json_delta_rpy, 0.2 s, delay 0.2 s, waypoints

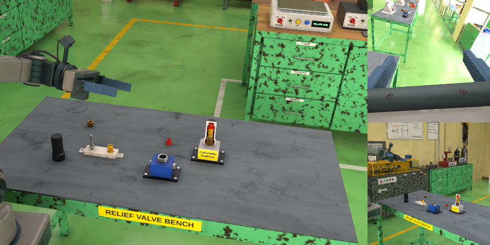R 192 -333 483, -15 -98 -9, -93 11 34, 106. Camera -742 -532 955, 86 4 -51, 7 -100 5

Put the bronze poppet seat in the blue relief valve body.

{"arm": {"position": {"x": 72.7, "y": 27.1, "z": -57.3}, "rotation": {"roll": 8.3, "pitch": -3.9, "yaw": 9.0}, "grip": 0.91}}
